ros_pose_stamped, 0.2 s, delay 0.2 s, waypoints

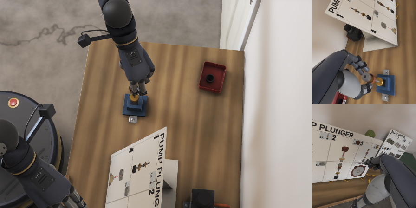R 622 -8 312, 0 0 -100, 100 0 0, 96, tips 15 -12 123, 21 106 124, 4 106 125, -13 107 122, -28 104 102. L 511 343 147, -1 1 -100, -92 39 1, 25, tips 15 -27 124, 24 -67 126, 6 -67 125, -10 -40 61, -22 -40 55. Base. Camera 927 -73 1360, -25 31 -92, 77 64 1
right_pose: {position: {x: 0.6219, y: -0.0078, z: 0.3116}, orientation: {x: -0.707, y: -0.707, z: 0.000, w: 0.000}}
right_gripper: {position: 0.0960}
right_thumb: {thumb_x: 0.0149, thumb_y: -0.0120, thumb_z: 0.1231}
right_index: {index_x: 0.0211, index_y: 0.1056, index_z: 0.1242}
right_middle: {middle_x: 0.0039, middle_y: 0.1063, middle_z: 0.1253}
right_ring: {ring_x: -0.0125, ring_y: 0.1067, ring_z: 0.1216}
right_little: {little_x: -0.0282, little_y: 0.1044, little_z: 0.1022}
left_pose: {position: {x: 0.5109, y: 0.3432, z: 0.1471}, orientation: {x: 0.553, y: -0.833, z: -0.006, w: 0.000}}
left_gripper: {position: 0.0253}
left_thumb: {thumb_x: 0.0145, thumb_y: -0.0267, thumb_z: 0.1238}
left_index: {index_x: 0.0236, index_y: -0.0670, index_z: 0.1257}
left_middle: {middle_x: 0.0064, middle_y: -0.0670, middle_z: 0.1251}
left_ring: {ring_x: -0.0102, ring_y: -0.0400, ring_z: 0.0610}
left_little: {little_x: -0.0215, little_y: -0.0396, little_z: 0.0547}
base: {forward: 0.0000, left: 0.0000, turn_left: 0.000}

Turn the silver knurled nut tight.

right_pose: {position: {x: 0.6220, y: -0.0079, z: 0.3114}, orientation: {x: -0.707, y: -0.707, z: 0.000, w: 0.000}}
left_pose: {position: {x: 0.5113, y: 0.3422, z: 0.1473}, orientation: {x: 0.816, y: -0.578, z: -0.004, w: 0.002}}
left_gripper: {position: 0.0207}
left_thumb: {thumb_x: 0.0155, thumb_y: -0.0278, thumb_z: 0.1240}
left_index: {index_x: 0.0236, index_y: -0.0650, index_z: 0.1257}
left_middle: {middle_x: 0.0064, middle_y: -0.0650, middle_z: 0.1251}
left_ring: {ring_x: -0.0102, ring_y: -0.0400, ring_z: 0.0660}
left_little: {little_x: -0.0215, little_y: -0.0386, little_z: 0.0597}
base: {forward: 0.0000, left: 0.0000, turn_left: -0.001}
